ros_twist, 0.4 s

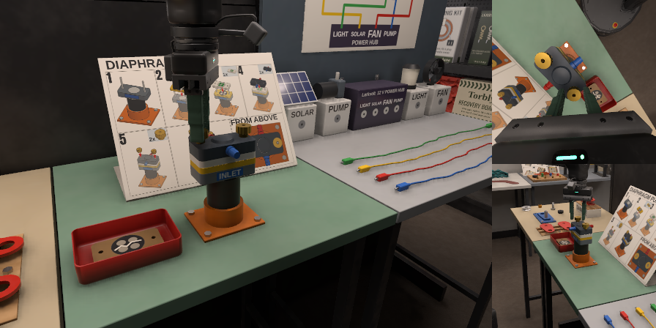R 251 556 180, 0 0 -100, -97 -24 0, 36. Camera -204 329 340, 87 29 -40, 32 -95 1

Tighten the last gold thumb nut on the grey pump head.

twist: {linear: {x: 0.000, y: 0.000, z: 0.000}, angular: {x: 0.00, y: 0.00, z: 2.07}}
gripper: {position: 0.036}
